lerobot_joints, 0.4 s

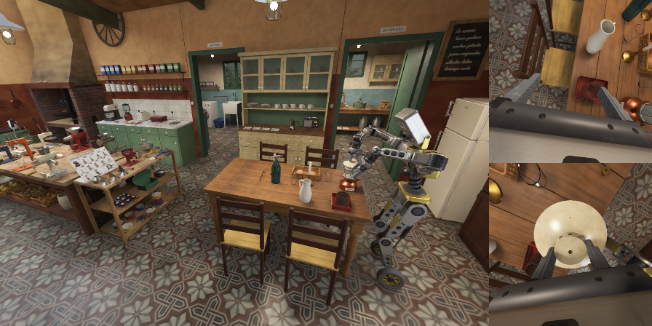R joints 108 43 -101 110 -77 87 -64, 410 -158 302, 0 0 -100, -77 -64 0, 55. L joints -14 119 25 118 97 -59 44, 456 319 398, 53 0 -85, -1 -100 0, 110. Torso joints 459. Base. Camera 681 1789 1084, 35 -84 -41, -93 -37 -3
{"right_j1.pos": 107.9, "right_j2.pos": 42.9, "right_j3.pos": -100.7, "right_j4.pos": 109.6, "right_j5.pos": -77.2, "right_j6.pos": 87.4, "right_j7.pos": -64.4, "right_grip.pos": 50, "left_j1.pos": -14.5, "left_j2.pos": 119.0, "left_j3.pos": 25.2, "left_j4.pos": 118.3, "left_j5.pos": 97.1, "left_j6.pos": -59.2, "left_j7.pos": 43.5, "left_grip.pos": 100, "t1.pos": 459.5, "forward.pos": 0.0, "left.pos": 0.0, "turn_left.pos": 0.0}

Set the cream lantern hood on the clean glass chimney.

{"right_j1.pos": 104.7, "right_j2.pos": 43.0, "right_j3.pos": -102.3, "right_j4.pos": 110.4, "right_j5.pos": -80.7, "right_j6.pos": 84.4, "right_j7.pos": -63.8, "right_grip.pos": 41, "left_j1.pos": -14.4, "left_j2.pos": 119.0, "left_j3.pos": 25.2, "left_j4.pos": 118.4, "left_j5.pos": 97.1, "left_j6.pos": -59.2, "left_j7.pos": 43.6, "left_grip.pos": 100, "t1.pos": 459.5, "forward.pos": 0.0, "left.pos": 0.0, "turn_left.pos": 0.0}
